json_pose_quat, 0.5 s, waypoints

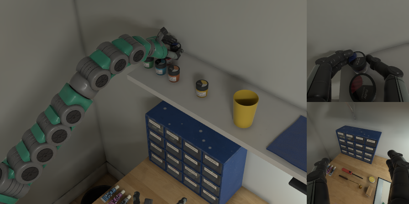R 526 -231 1168, 83 43 -36, 48 -87 6, 126, tips 0 -75 146, 12 74 147, -12 74 147. L 952 105 1356, 90 1 -43, -13 -95 -30, 31, tips 0 25 146, 12 -18 145, -12 -28 147. Camera 69 -754 2204, 49 56 -67, 72 -69 -5
{"right": {"position": [0.526, -0.231, 1.168], "rotation": [0.117, -0.795, -0.223, -0.551], "gripper": 0.126, "thumb": [0.000, -0.075, 0.146], "index": [0.012, 0.074, 0.147], "middle": [-0.012, 0.074, 0.147]}, "left": {"position": [0.952, 0.105, 1.356], "rotation": [0.093, -0.834, 0.134, -0.527], "gripper": 0.031, "thumb": [0.000, 0.025, 0.146], "index": [0.012, -0.018, 0.145], "middle": [-0.012, -0.028, 0.147]}}

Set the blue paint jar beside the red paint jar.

{"left": {"gripper": 0.042, "thumb": [0.000, 0.032, 0.146], "index": [0.012, -0.026, 0.146], "middle": [-0.012, -0.034, 0.147]}}
